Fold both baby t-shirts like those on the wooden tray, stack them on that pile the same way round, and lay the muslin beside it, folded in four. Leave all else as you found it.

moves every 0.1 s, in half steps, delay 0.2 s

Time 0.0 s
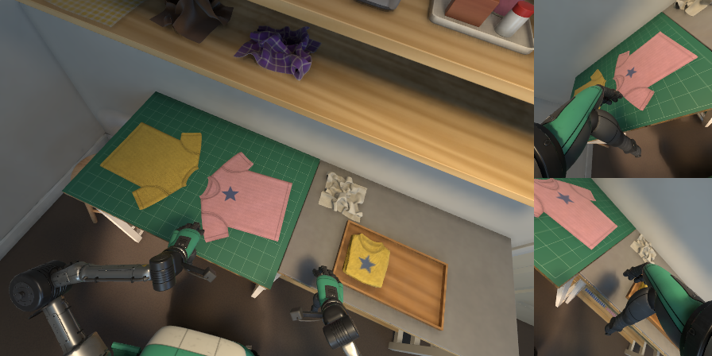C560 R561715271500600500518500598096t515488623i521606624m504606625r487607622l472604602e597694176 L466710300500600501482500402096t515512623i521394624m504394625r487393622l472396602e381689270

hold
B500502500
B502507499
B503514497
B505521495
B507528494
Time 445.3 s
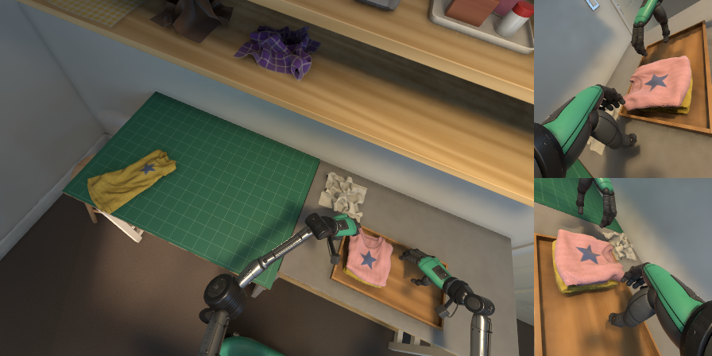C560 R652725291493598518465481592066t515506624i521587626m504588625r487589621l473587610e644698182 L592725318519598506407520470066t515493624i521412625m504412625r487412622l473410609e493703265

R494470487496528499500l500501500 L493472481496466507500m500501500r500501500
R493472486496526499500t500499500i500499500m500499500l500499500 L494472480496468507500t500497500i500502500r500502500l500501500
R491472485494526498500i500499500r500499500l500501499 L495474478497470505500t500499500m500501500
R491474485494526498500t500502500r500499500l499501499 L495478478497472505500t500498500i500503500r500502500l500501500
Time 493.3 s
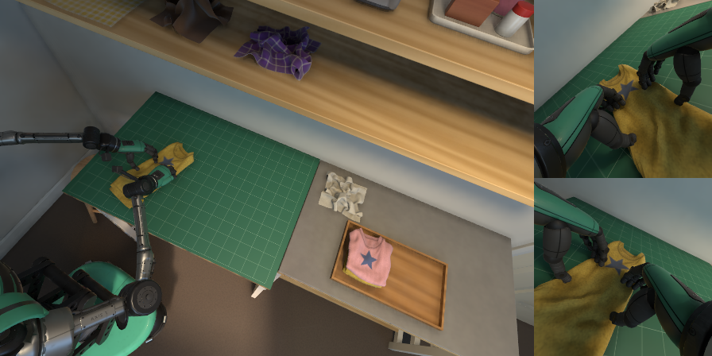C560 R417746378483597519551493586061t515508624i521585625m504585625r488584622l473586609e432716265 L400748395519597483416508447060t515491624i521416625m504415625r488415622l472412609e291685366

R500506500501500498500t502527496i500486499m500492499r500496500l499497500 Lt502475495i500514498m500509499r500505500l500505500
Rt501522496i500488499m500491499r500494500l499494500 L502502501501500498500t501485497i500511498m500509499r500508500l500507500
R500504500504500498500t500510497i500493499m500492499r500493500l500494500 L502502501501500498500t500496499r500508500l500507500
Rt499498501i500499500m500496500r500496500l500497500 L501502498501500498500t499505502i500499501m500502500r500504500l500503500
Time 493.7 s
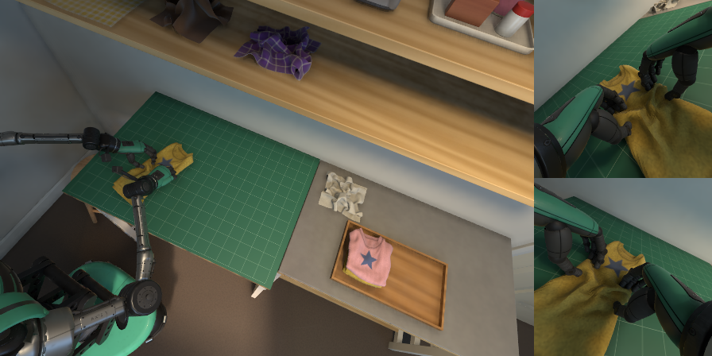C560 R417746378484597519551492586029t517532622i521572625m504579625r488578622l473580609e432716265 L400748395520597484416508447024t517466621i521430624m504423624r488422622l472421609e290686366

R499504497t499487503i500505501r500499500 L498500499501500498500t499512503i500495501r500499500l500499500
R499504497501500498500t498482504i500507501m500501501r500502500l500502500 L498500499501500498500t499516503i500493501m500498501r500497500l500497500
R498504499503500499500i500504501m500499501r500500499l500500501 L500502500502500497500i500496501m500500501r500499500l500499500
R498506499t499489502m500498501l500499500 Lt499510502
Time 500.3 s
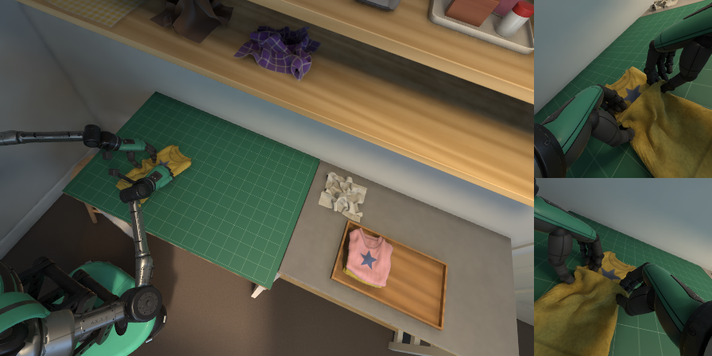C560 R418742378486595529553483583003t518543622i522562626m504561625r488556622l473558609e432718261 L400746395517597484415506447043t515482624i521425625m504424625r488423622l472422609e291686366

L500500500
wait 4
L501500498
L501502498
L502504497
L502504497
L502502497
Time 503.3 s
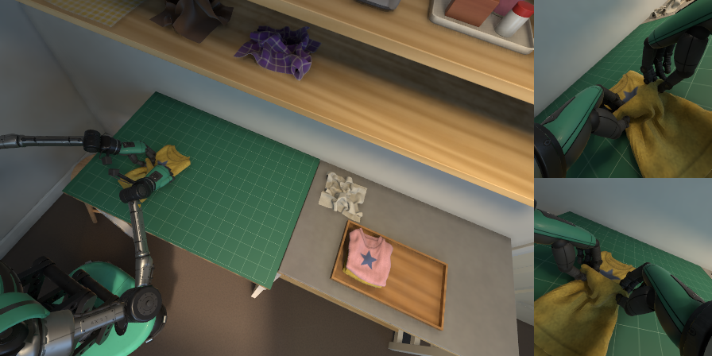C560 R418741378486595529553483583003t518543622i522562626m504561625r488556622l473558609e432718261 L401748395524596488416514448004t517457621i521439625m504439624r487441622l472440609e290688365

L498504499502500497500
L500504500502500497500t501485494
Li499513495r500502500
Lm500506498l500501500
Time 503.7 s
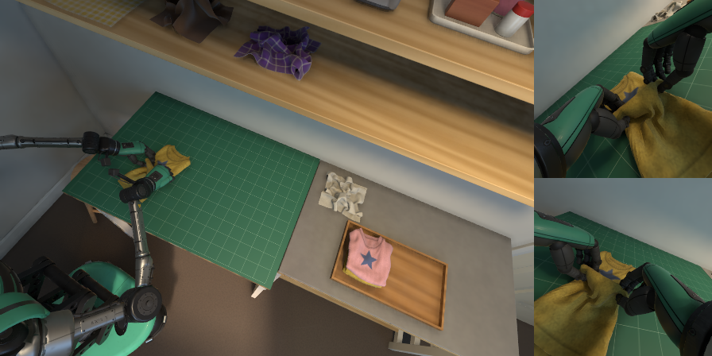C560 R418741378486595529553483583003t518543622i522562626m504561625r488556622l473558609e432718261 L402748395527596490417518448003t517457621i521439625m504440624r487443622l472441609e289689365

Li499514495
Lt501485493
Lm501506498
Lt501484493
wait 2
R501492498498502499500 L497498501i500515495r500502499l500501500
R502486497 L496490502497498501500
R504480498498502499500 L495482504496498499500m500507497
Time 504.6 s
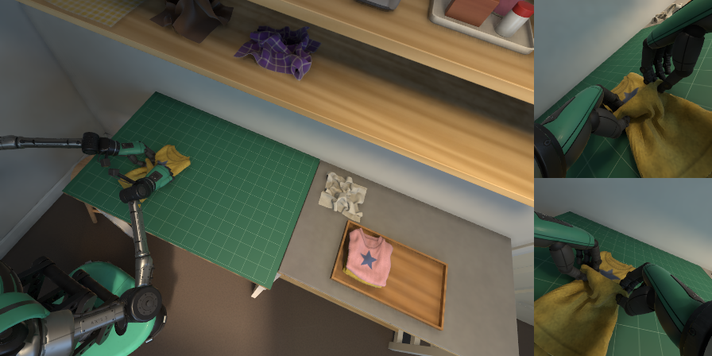C560 R418741378486595529553483583003t518543622i522562626m504561625r488556622l473558609e432718261 L402748395528596491417519448003t517457621i520438625m504440625r487444622l472442609e288689365

R504478498 L498476503496498499500
R502476497498502499500 L498474503
R502476497 L496474502497498501500
R504472498 L496472502
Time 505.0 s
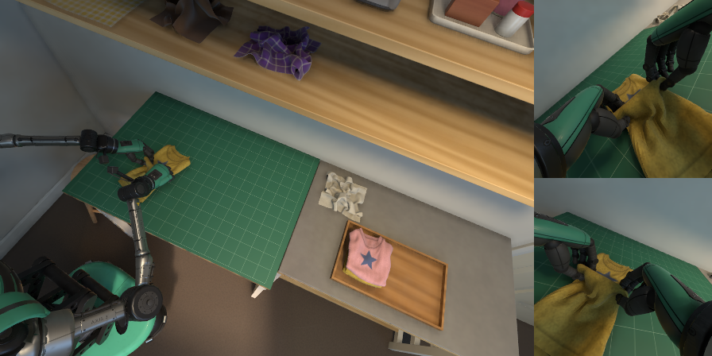C560 R419738378487595528554483582003t518543622i522562626m504561625r488556622l473558609e432717262 L401745395528595489418518446003t517457621i521439626m504440625r487445621l472443609e287688365

R503470499 L498468503498498499500
R503468499e510484507 L496468502
R501468498t500517493i498485495 L497468501500498500500
R504466498 L497464501500498500500
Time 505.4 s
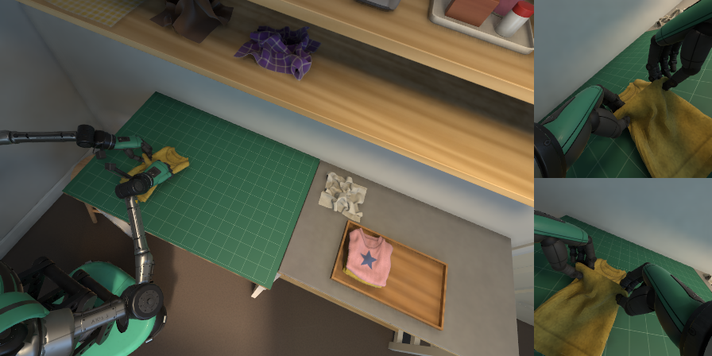C560 R419732377487595528555483582003t518543622i522562626m504561625r488556622l473558609e433716263 L401739396528595488418517445003t517457622i521439626m504441625r487445621l472443609e286686366

R504466498m500494498 L497462501
R501462498t501518492m500493498r500499500l500499500 L500462500500498500500
R501462498 L500462500
R501460498i499483494 L497460501e498478503
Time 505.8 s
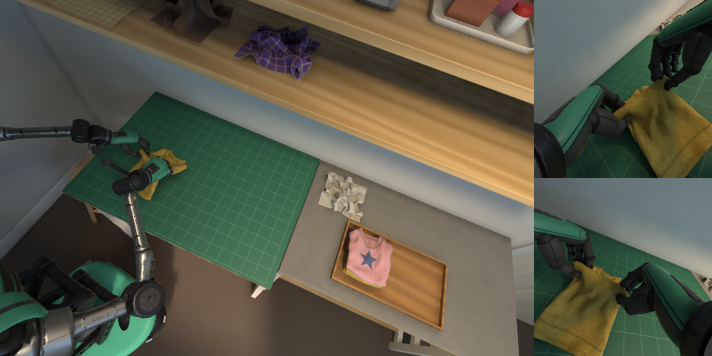C560 R420726377487595528555483582003t517544622i521562626m504561625r488556622l473558609e435713265 L400732396528595488419517444003t517457622i521439626m504441625r487445621l472443609e285683366

R501460498 L497460501
R501458498 L497458501500498500500
R503460499m500493497 L497458501
R502458501l500499500 L496458502
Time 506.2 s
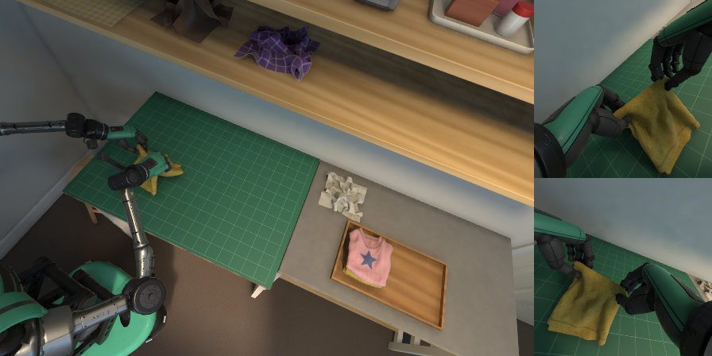C560 R420717377487595528555483582002t517544622i520562626m504560625r488555622l473557609e436710267 L400724396529595488419517443003t517457622i521439626m504441625r487445621l472443609e285679367

R503460499 L496458502500498500500
R503460499 L497458501500496500500
R501460498 L496458499500496500500
R500460500500496500500 L494460498499494502500
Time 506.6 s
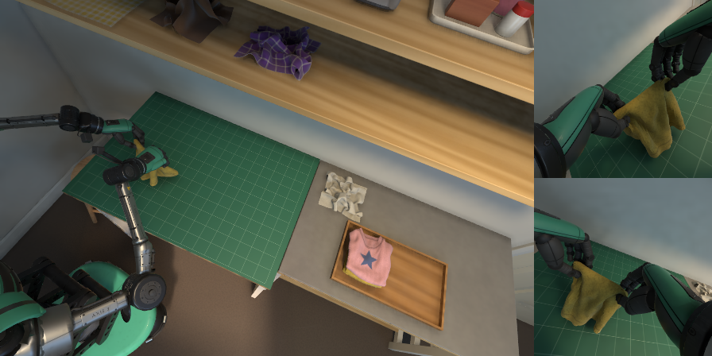C560 R420709377487595528555483582002t517544622i520562626m503560625r488555622l473556609e436707270 L400715396529595489420517442003t517457622i521438626m504441625r487445621l472443609e284676367

R500460500500494500500 L494460498499494502500
R502460501500494500500 L494458498502494501500
R502462501500494500500 L492460497502494501500e493476500
R502462501500494500500 L493462496500492500500
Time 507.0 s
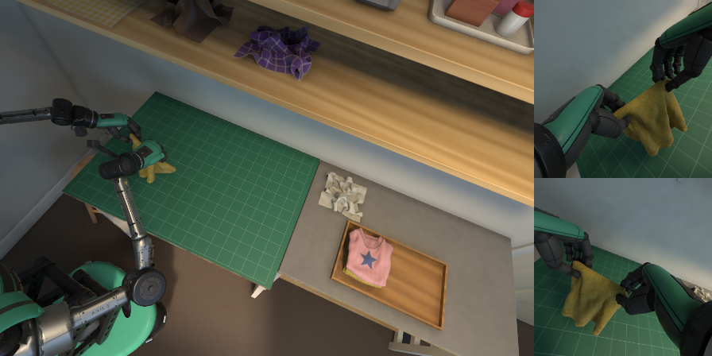C560 R420701377487595528553483583002t517544622i520562626m503560625r488555622l473556609e437704273 L399707396529595489422517439003t517457622i521438626m504441625r487445621l472443609e284673367

R500464500500492500500 L493464496500492500500
R500464500500492500500r500499500 L492464497500492500500
R502466501500492500500 L491466496500492500500
R501468503500492500500e506478509 L492468495500492500500
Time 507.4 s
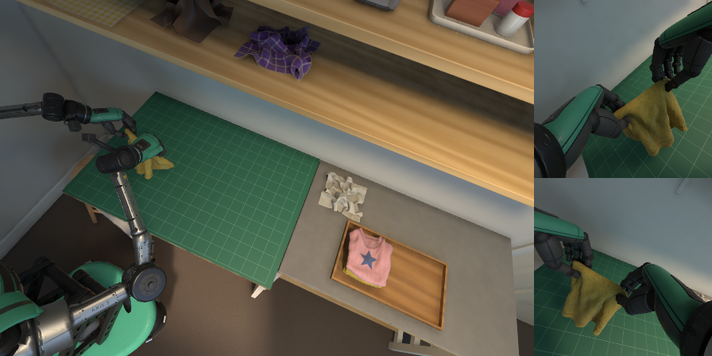C560 R419693377485595527548483586002t517543622i520562626m503560625r488555622l473556609e437700275 L398699395530595491426517435003t517457622i521438626m504441625r487445621l472443609e283669367

R499470502500492500500 L492470495499492502500
R500472500501492498500 L493472496499492502500
R500474500500492500500 L493472496500492500500
R501476503500492500500 L493476496500492500500
